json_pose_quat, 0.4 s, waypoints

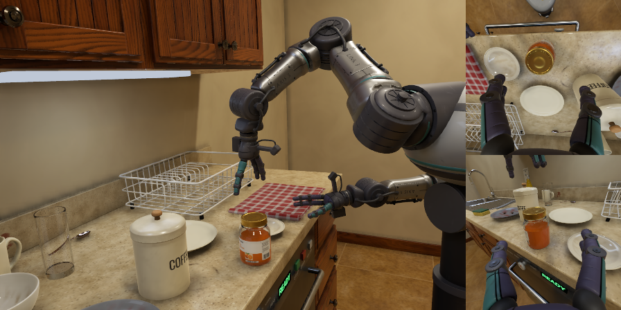R 245 218 104, 15 98 -12, 99 -15 0, 83, tips 0 -50 96, 8 49 97, -8 49 97. L 232 357 190, 11 0 -99, -62 78 -6, 83, tips 0 50 96, 8 -49 97, -8 -49 97. Camera -458 601 408, 94 -29 -21, -30 -95 -6
{"right": {"position": [0.245, 0.218, 0.104], "rotation": [0.434, -0.567, -0.488, -0.503], "gripper": 0.083, "thumb": [0.000, -0.050, 0.096], "index": [0.008, 0.049, 0.097], "middle": [-0.008, 0.049, 0.097]}, "left": {"position": [0.232, 0.357, 0.190], "rotation": [0.053, -0.328, 0.943, -0.016], "gripper": 0.083, "thumb": [0.000, 0.050, 0.096], "index": [0.008, -0.049, 0.097], "middle": [-0.008, -0.049, 0.097]}}

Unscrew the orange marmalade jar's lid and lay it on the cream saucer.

{"right": {"position": [0.236, 0.254, 0.078], "rotation": [0.429, -0.569, -0.459, -0.531]}, "left": {"position": [0.243, 0.344, 0.154], "rotation": [0.001, -0.170, 0.986, 0.001]}}
